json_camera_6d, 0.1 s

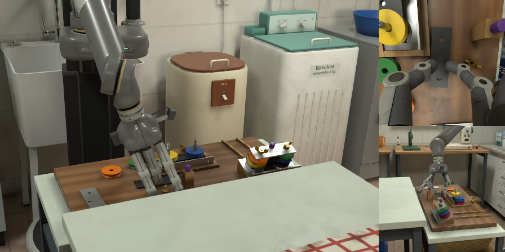R -88 124 1276, 26 85 46, 34 36 -87, 14, tips 0 -20 176, 30 119 162, 0 17 178, -30 118 162. Camera 1439, 3 -93 -37
{"arm": {"position": [-0.088, 0.124, 1.276], "rotation": [0.902, -0.384, 0.195, 0.342, 0.362, -0.867], "gripper": 0.014, "thumb": [0.000, -0.020, 0.176], "index": [0.030, 0.119, 0.162], "middle": [0.000, 0.017, 0.178], "ring": [-0.030, 0.118, 0.162]}}

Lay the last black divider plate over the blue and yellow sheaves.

{"arm": {"position": [-0.087, 0.112, 1.273], "rotation": [0.904, -0.383, 0.192, 0.338, 0.363, -0.868], "gripper": 0.000, "thumb": [0.000, -0.009, 0.171], "index": [0.030, 0.111, 0.168], "middle": [0.000, 0.000, 0.171], "ring": [-0.030, 0.110, 0.168]}}
